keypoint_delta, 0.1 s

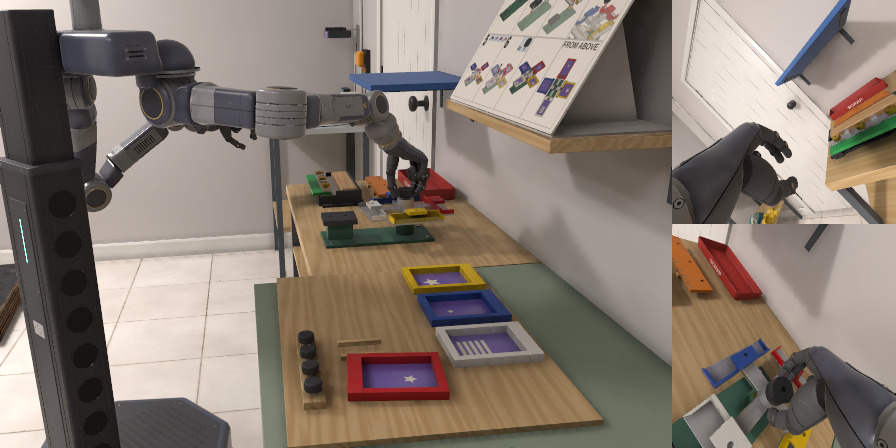R 156 403 1503, 0 100 -1, 84 0 54, 46, tips 15 16 125, 23 77 125, 6 77 125, -10 40 65, -22 40 57. L -274 356 1942, 50 77 40, -70 63 -35, 27, tips 15 -26 124, 24 -68 125, 6 -68 125, -10 -40 66, -22 -39 60. Base. Camera 517, -1 31 95, 100 2 0

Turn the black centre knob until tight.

R501500498512501484489500522t500500500i500500500m500499500r500500501l501500501 L500500500503497501497503498t500500500i500500500m500500500r500500500l500500500 B500500500
